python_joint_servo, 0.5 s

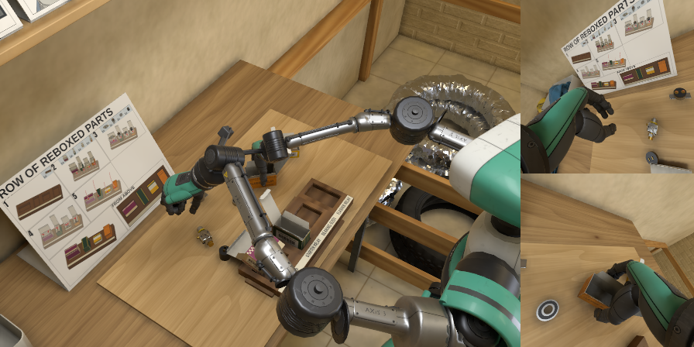R joints 110 3 -112 52 74 -83 97, 684 -58 911, 0 1 -100, 70 -72 0, 60, tips 15 9 124, 24 84 126, 6 84 125, -10 40 66, -22 39 60. L joints 119 35 -97 69 72 -79 59, 691 241 1052, 0 -1 -100, -91 -42 1, 16, tips 15 -31 125, 24 -62 125, 6 -62 125, -10 -40 66, -21 -39 60. Torso joints 199. Base. Camera 119 802 2009, 37 -57 -73, -83 -55 0
right.servo_j([1.925, 0.048, -1.946, 0.907, 1.289, -1.441, 1.699])
right.gripper.move(0.060)
right.move_thumb(0.015, 0.009, 0.124)
right.move_index(0.024, 0.084, 0.126)
right.move_middle(0.006, 0.084, 0.125)
right.move_ring(-0.010, 0.040, 0.066)
right.move_little(-0.022, 0.039, 0.060)
left.servo_j([2.069, 0.619, -1.686, 1.199, 1.249, -1.379, 1.023])
left.gripper.move(0.016)
left.move_thumb(0.015, -0.031, 0.125)
left.move_index(0.024, -0.062, 0.125)
left.move_middle(0.006, -0.062, 0.125)
left.move_ring(-0.010, -0.040, 0.066)
left.move_little(-0.021, -0.039, 0.060)
torso.move(0.199)
base.move(0.000, 0.000, 0.000)

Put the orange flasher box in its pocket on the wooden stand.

right.servo_j([1.926, 0.052, -1.946, 0.914, 1.288, -1.442, 1.702])
right.gripper.move(0.043)
right.move_thumb(0.015, 0.017, 0.124)
right.move_index(0.024, 0.076, 0.126)
right.move_middle(0.006, 0.075, 0.125)
left.move_thumb(0.015, -0.031, 0.124)
